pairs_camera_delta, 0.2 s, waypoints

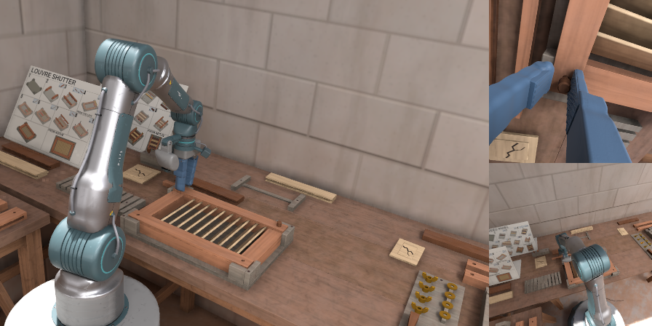R -201 73 1465, -12 91 39, -49 29 -82, 21. Base. Camera 761, 10 -90 -42

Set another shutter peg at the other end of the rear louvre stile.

position x=+2 y=-24 z=-14 | base forward=+1 left=+1 turn_left=+0.0
